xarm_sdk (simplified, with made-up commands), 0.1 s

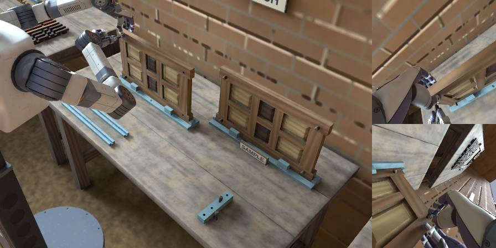R 651 85 270, 96 -22 -16, 14 89 -43, 0, tips 16 40 124, 24 53 125, 6 56 126, -10 40 61, -21 40 55. L 698 54 284, -3 -1 -100, -97 23 3, 21, tips 15 -30 124, 21 -66 126, 4 -66 127, -12 -65 122, -27 -64 109. Base. Camera -447 -1008 1098, 63 40 -66, 55 -84 1
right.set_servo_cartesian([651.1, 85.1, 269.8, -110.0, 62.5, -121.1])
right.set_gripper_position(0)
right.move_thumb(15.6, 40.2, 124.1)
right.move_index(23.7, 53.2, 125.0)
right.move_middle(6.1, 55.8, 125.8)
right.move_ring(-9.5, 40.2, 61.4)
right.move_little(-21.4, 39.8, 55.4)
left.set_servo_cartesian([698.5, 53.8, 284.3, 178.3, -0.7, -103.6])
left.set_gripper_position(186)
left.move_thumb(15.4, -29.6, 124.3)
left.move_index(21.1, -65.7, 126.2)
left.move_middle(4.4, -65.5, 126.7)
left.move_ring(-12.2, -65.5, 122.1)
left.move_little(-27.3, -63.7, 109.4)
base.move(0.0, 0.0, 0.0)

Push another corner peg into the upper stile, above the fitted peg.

right.set_servo_cartesian([665.6, 78.3, 269.9, -109.3, 62.4, -120.8])
right.move_thumb(15.9, 46.0, 121.9)
right.move_index(22.7, 50.0, 123.9)
right.move_middle(5.7, 50.5, 123.3)
right.move_ring(-9.6, 40.7, 60.8)
right.move_little(-21.2, 40.1, 55.0)
left.set_servo_cartesian([694.7, 54.7, 279.3, 177.6, -0.8, -103.1])
left.set_gripper_position(52)
left.move_thumb(16.5, -42.2, 120.4)
left.move_index(21.2, -56.7, 123.2)
left.move_middle(4.4, -57.2, 123.6)
left.move_ring(-11.8, -61.6, 120.8)
left.move_little(-26.4, -60.0, 108.5)
